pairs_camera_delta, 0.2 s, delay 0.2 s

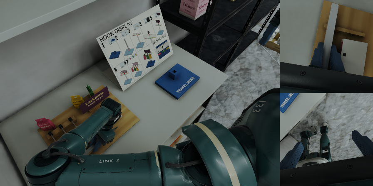R 474 -190 594, 2 58 81, 96 -24 15, 110. L -191 224 723, -41 81 42, -70 -57 43, 16. Base. Camera 756, -2 -58 -81

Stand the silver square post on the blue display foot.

R: position x=+0 y=+0 z=+0 | L: position x=+44 y=-70 z=-14 rotation rx=+7.5 ry=+6.4 rz=-4.7 grip=-16 | base forward=+0 left=+0 turn_left=+0.0
